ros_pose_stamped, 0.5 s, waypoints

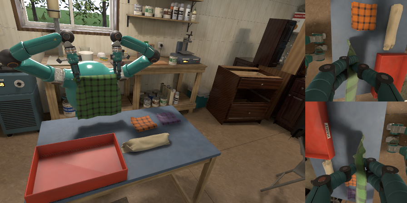R 369 -99 308, 23 14 -96, -97 -3 -24, 0, tips 0 -5 143, 12 7 145, -12 5 145. L 364 138 319, 24 1 -97, 97 2 24, 0, tips 0 -1 144, 12 -4 148, -12 -6 147. Base. Camera 1376 -113 689, -79 40 -46, 40 91 11
right_pose: {position: {x: 0.3686, y: -0.0988, z: 0.3076}, orientation: {x: -0.716, y: 0.684, z: -0.035, w: 0.133}}
right_gripper: {position: 0.0000}
right_thumb: {thumb_x: 0.0000, thumb_y: -0.0047, thumb_z: 0.1425}
right_index: {index_x: 0.0115, index_y: 0.0071, index_z: 0.1447}
right_middle: {middle_x: -0.0115, middle_y: 0.0052, middle_z: 0.1446}
left_pose: {position: {x: 0.3641, y: 0.1379, z: 0.3187}, orientation: {x: 0.695, y: 0.709, z: 0.089, w: 0.081}}
left_gripper: {position: 0.0000}
left_thumb: {thumb_x: 0.0000, thumb_y: -0.0005, thumb_z: 0.1444}
left_index: {index_x: 0.0115, index_y: -0.0044, index_z: 0.1480}
left_middle: {middle_x: -0.0115, middle_y: -0.0059, middle_z: 0.1472}
base: {forward: 0.0000, left: 0.0000, turn_left: 0.000}

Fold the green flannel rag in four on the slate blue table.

right_pose: {position: {x: 0.3809, y: -0.1002, z: 0.2859}, orientation: {x: -0.717, y: 0.686, z: -0.026, w: 0.125}}
right_thumb: {thumb_x: 0.0000, thumb_y: 0.0114, thumb_z: 0.1333}
right_index: {index_x: 0.0115, index_y: -0.0061, index_z: 0.1386}
right_middle: {middle_x: -0.0115, middle_y: -0.0058, middle_z: 0.1390}
left_pose: {position: {x: 0.3769, y: 0.1381, z: 0.2819}, orientation: {x: 0.698, y: 0.708, z: 0.077, w: 0.071}}
left_thumb: {thumb_x: 0.0000, thumb_y: -0.0215, thumb_z: 0.1312}
left_index: {index_x: 0.0115, index_y: 0.0156, index_z: 0.1368}
left_middle: {middle_x: -0.0115, middle_y: 0.0130, middle_z: 0.1373}
